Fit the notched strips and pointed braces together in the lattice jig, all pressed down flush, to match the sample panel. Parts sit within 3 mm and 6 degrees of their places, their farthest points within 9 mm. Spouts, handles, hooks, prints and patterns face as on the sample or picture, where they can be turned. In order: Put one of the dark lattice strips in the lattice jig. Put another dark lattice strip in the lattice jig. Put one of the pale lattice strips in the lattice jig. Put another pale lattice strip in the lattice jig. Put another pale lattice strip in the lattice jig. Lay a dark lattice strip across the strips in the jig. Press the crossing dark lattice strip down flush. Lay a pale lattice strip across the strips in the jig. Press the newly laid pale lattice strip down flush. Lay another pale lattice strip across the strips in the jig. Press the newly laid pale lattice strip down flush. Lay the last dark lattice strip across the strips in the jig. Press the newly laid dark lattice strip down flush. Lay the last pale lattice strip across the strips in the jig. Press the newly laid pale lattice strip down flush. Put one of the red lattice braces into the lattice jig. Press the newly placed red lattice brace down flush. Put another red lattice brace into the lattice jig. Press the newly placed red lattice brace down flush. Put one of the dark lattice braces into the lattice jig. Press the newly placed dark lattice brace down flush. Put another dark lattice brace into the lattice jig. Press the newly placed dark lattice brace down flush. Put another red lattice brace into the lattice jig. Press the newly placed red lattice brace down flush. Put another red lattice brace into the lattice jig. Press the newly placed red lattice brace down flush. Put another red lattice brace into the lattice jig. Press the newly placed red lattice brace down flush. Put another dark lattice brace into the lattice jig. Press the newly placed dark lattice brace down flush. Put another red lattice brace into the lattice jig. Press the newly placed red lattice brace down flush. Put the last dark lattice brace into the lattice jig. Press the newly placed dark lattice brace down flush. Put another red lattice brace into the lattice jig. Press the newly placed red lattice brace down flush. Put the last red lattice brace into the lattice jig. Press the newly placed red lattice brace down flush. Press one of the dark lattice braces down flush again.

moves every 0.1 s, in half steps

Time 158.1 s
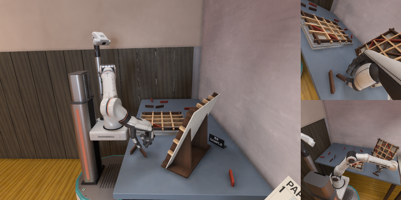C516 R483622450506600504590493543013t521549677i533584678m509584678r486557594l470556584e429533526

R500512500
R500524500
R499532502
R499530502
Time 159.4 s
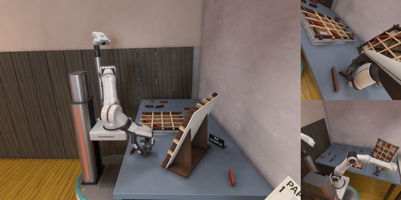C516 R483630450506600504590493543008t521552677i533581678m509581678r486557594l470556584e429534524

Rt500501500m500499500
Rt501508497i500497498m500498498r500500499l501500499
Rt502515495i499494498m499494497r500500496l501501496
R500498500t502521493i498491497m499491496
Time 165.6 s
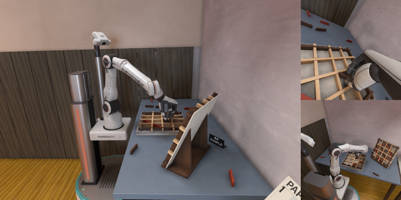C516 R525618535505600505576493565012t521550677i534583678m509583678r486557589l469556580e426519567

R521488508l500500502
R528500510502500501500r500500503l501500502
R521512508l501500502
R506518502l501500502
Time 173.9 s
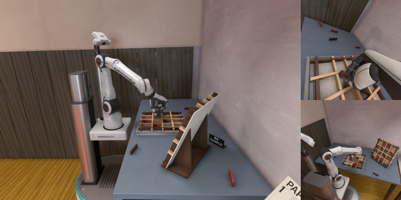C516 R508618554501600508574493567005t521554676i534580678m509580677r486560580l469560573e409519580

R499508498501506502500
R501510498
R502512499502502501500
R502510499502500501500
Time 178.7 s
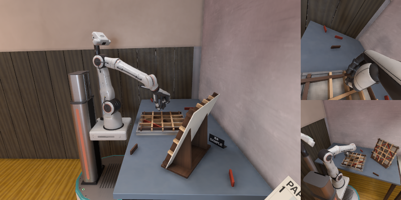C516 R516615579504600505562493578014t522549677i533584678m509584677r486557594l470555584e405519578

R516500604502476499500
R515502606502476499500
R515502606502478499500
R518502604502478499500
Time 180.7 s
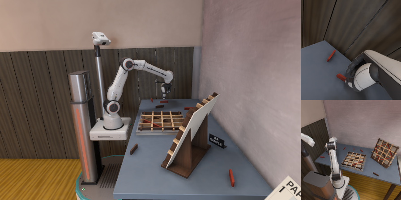C516 R531622672499600506496494600013t522549677i533584678m509584677r486557594l470555584e451527591

hold
R501502498
R501512498
R499524498
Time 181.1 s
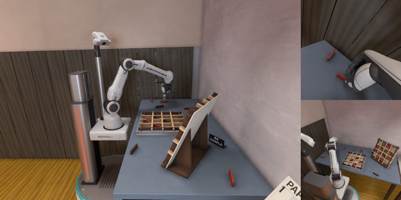C516 R531623672499600506496494600013t522549677i533584678m509584677r486557594l470555584e451527591

R498530499
R500530500
R500526500
R499520498
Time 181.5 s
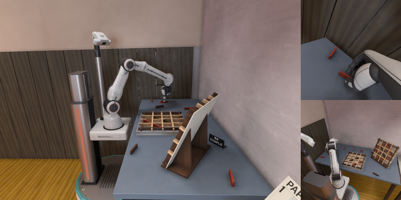C516 R531628672499600506495494600013t522549677i533584678m509584677r486557594l470555584e453528592

R499512498
hold
hold
R500500500
Rt500502500i500496500m500498501
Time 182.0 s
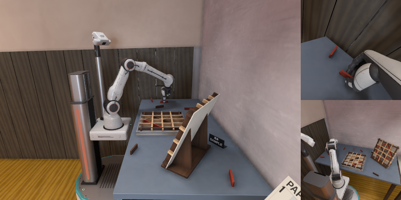C516 R531630672499600506496493600013t522549677i533584678m509584677r486557594l470555584e453528592

Rt500505500i500494500m500496501
Ri500494499m500495500
Rt499500500m500494500
Rt500505499i500497499m500498499
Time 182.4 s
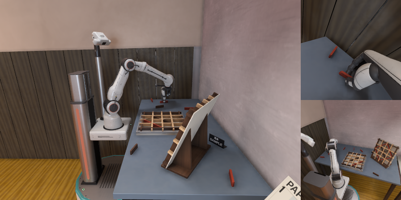C516 R531630672499600506496493600008t521550677i534579678m509579679r486557594l470555584e453528592

Rt501513495i499494498m500496497r500501496l501501497
Rt502522493i498491497m499493496r500500496l501501496
Rt502521493m499491496r500500496
R499496498i498490496r500500496l501501496
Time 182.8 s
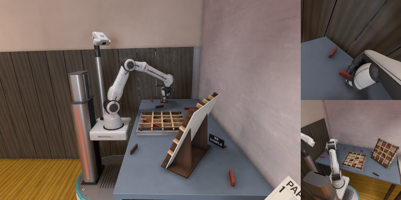C516 R531630672499600506495494600005t521553676i534579678m509580678r486557589l470556580e453528592

R499472498i498489496m499490495r500500496
R498444491500502500500r500501496l501501497
R499432467500508500500r500501496l500501497
R496438437500516500500
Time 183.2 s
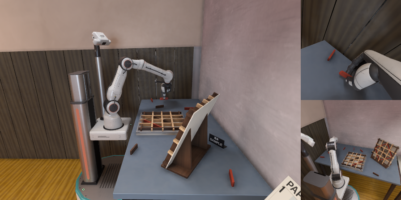C516 R531619667500600507500493600005t521553676i534579678m508580678r486558584l470558576e449525589

R496462414499522502500m500491496r500501496l500501497
R495488401499524502500
R495502395499524502500r500501497l500501498
R495504393499526502500
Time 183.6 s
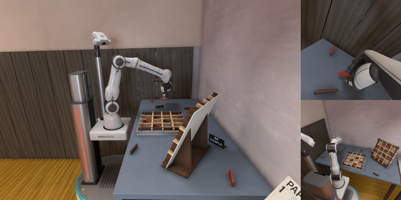C516 R530615648500600508516492598005t521553676i534578678m509580678r486559581l469558573e437521580

R495504395499526504500r499502498l500501499
R495504393497526503500
R495502395498526501500
R495502393498526501500
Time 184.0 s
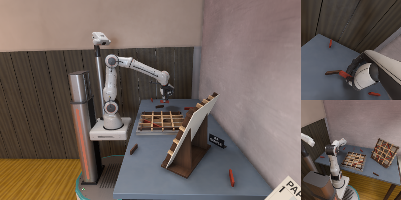C516 R529615623501600509537492592005t521553676i534578678m509580678r486560580l469559572e426519575

R495502393498526501500
R495504395497526503500
R495504395497524503500
R497504396497524503500
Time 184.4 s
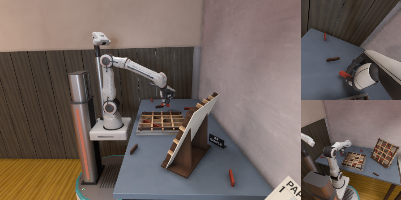C516 R528615601501600509554492584005t521553676i534578678m509580678r486560580l469560572e418518574

R497504396498526501500
R495504395498526501500
R494504397497526503500
R497504404497524503500
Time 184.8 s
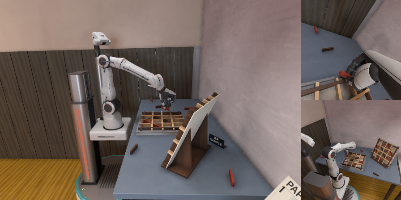C516 R527615578501600509570492571005t521553676i534578678m509580678r486560580l469559572e414518575

R498516431498516501500
R498526460498510501500
R501522482
hold
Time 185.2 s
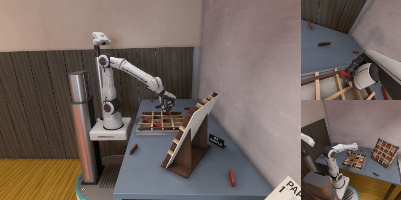C516 R527618571501600509574493567005t521553676i534578678m509580678r486560580l469559572e416518574

hold
hold
R500504500500504500500
R501508498502510501500
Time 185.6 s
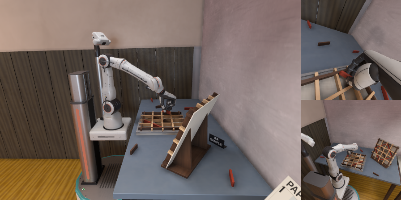C516 R527619571501600509576493565005t521553676i534578678m509580678r486560580l469559572e416518574

R501510498503508503500
R501510498
R502510499
R503508497t503520493r500501499
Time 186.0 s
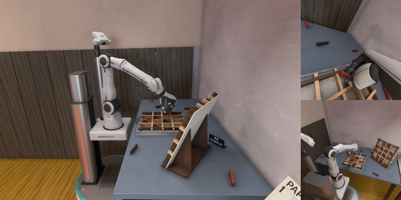C516 R527621571500600510577494563005t521553676i534578678m509580678r486560580l469559572e417518574

R501508498497500497500
R498508501493500494500
R495512503493500494500
R495516503495500495500
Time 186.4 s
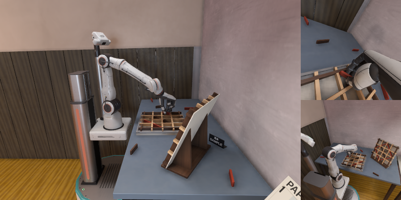C516 R527622571504600506577493563005t522553676i534578678m509580678r486561579l469559572e415518575

R498512501497500497500
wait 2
Rt502515495i498492497m499493497
Rt501505499i499497499m500498499
Rt500499500i500501500m500501500
Rt500499500i500501500m500501500
Rt500498500i500502500m500502500
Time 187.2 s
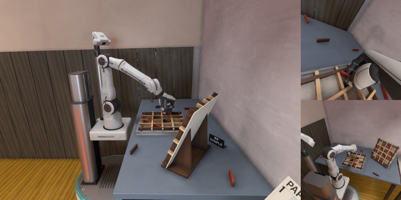C516 R527623571505600505577493564008t522551677i534580678m509581678r486561579l469559572e414518575

Rt500498500i500502500m500502500
Ri500502500m500502500
Ri500503500r500499502l500499502
R500498500i500502500
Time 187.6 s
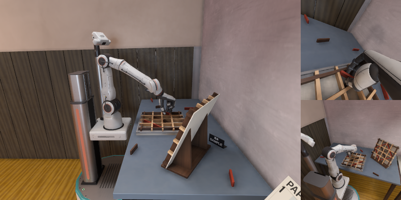C516 R527623571504600505577493563013t522549677i534583678m509583678r486560580l469559573e414518575

R500486500r500499502l500499502
R500472500r500499502l501500502
R504468501501500496500r500500505l500500504
R510472503r500499506l501498507
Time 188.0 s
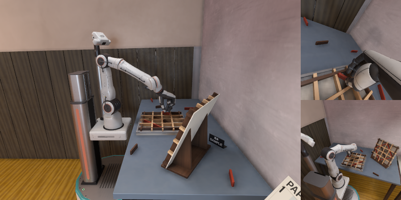C516 R528617571506600505577492563013t522549677i534584678m509584678r486559585l468558577e412518576

R521488508501500498500r500499503l501499505
R528502512r500500503
R519514507r500500503l500500502
R504516501
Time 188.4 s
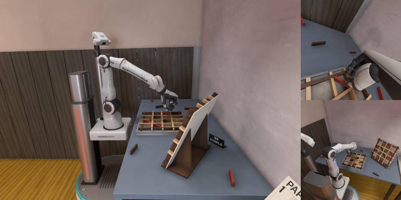C516 R532617573506600505577492563013t522549677i534584678m509584678r486559590l469557582e415518575

R498518499r500500503l500499502
R498518499r500500503
R500518500t500499500r500499502l501499501
R499520498r500499502l501499501
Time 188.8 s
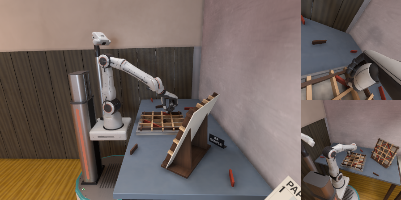C516 R532621572506600505577492563013t522549676i534584678m509584678r486558593l469556584e416518574

R497520497
R495518497
R495518497
Rt498496502
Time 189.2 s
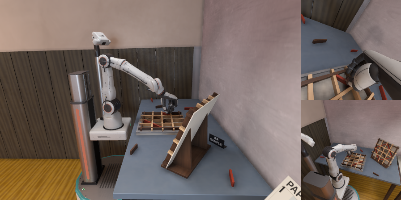C516 R531621572506600505577492563009t523553675i534584678m509584678r486558593l470555584e416518574

hold
Rt497494502
R499516502t497493502
R499506502t497492502
R501494502500498500500t497491502
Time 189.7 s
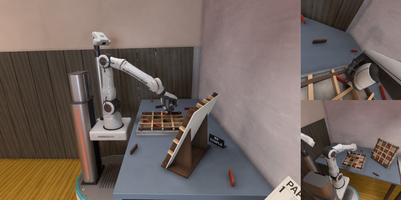C516 R531621572506600505577492563012t521551677i534584678m509584678r486558593l470555584e416518574

R511476507500496500500
R522462518501490498500t500498500
R544472537501480498500t501503499
R567490553500472500500t502504499
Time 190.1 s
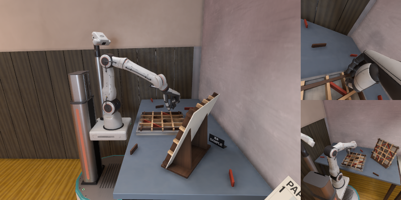C516 R538615578506600506570492571016t520547677i534584678m509584678r486558593l470555584e419518573

R578502564499468502500
R580502565500466500500
R578502564502466499500t500501500
R578502564502466499500
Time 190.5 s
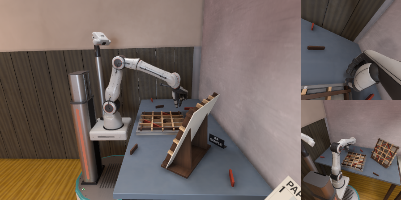C516 R555615592503600506549493587014t521549677i534584678m509584678r486558593l470555584e441521570

R580502565501466498500
R579504562501466498500
R578502564502466499500
R576504564502468499500
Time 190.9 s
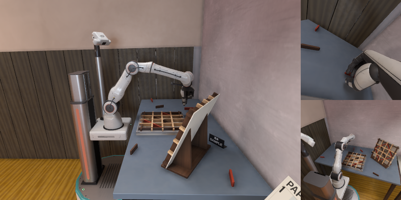C516 R572615606500600506525494597013t521549677i534584678m509584678r486558593l470555584e464532572

R569506558501472498500
R565510550501474498500
R545522535501482498500
R521540516502492499500
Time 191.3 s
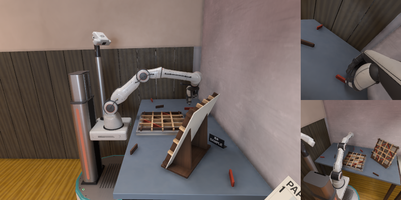C516 R584619615499600506509494599013t521549677i534584678m509584678r486558594l470555584e483547575

R503534503
hold
R498502499501500498500
hold
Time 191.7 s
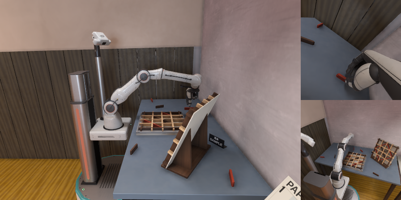C516 R584622615500600507509494599013t521549677i534584678m509584678r486558594l470555584e484548575

hold
R501508498
R499520498
R498530499
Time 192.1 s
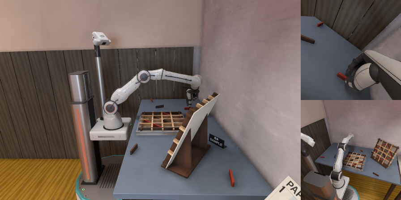C516 R584625615500600507509493599013t521549677i534584678m509584678r486558594l470555584e484549575

R498530499
R500526500
R498522499
R498514499
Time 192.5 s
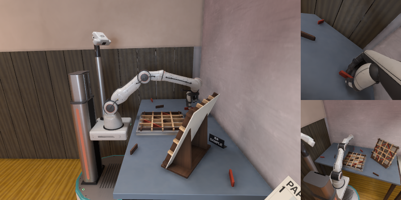C516 R584630615500600507509493599013t521549677i534584678m509584678r486558594l470555584e485550575

hold
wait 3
Rt500502500i500498500m500498500
Rt500505500i500494500m500494500
Rt500506500i500494500
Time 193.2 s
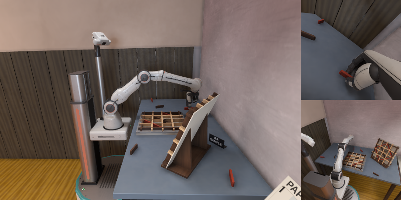C516 R584630615500600507509493599008t521551677i534581679m509581679r486558594l470555584e485550575

Rt500503500i500493500m500494500
Rt500506498i499496498m500497498
Rt501514495i498494497m499494496r500500496l501501497
Rt502523492i497492496m499492495l501501496
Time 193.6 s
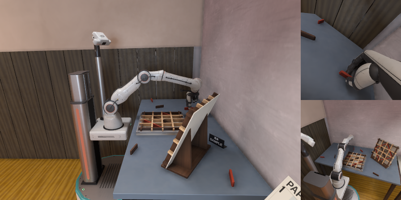C516 R584630615500600507509494599006t521552677i534579678m509579678r486558593l470556584e485550575

R498482499r500500496
R497452497i498490497m499490496r500500496l501501496
R486434482500506500500r500500496
R472434459500514500500i498489496r500501496l501501497
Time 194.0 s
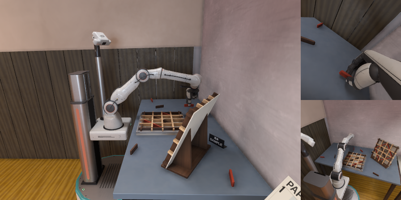C516 R583622614500600506510494599005t521553677i534579679m508579678r486558587l470557578e482547575

R459454435499522502500i498490496r499501496l500501497
R451478421501526502500
R445498417501528502500r499501496l500501497
R444502415499528502500
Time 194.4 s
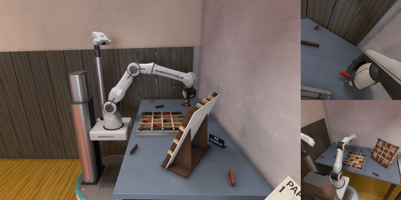C516 R572616596501600507531493595005t521553677i534579678m508579678r486559582l469559574e467534569

R446500415499528504500r500501497l500501497
R446500413499528504500
R446500415499528502500r500502498
R446502415499528502500
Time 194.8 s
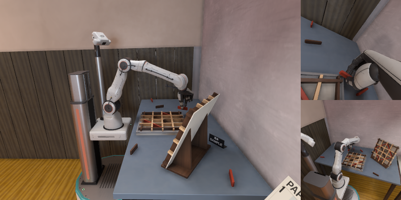C516 R560615577502600508551492586005t521553677i534579678m508579678r486560579l469559572e452526566

R446502415499528504500
R446502415499528504500
R446502415499528504500
R449502420499526504500
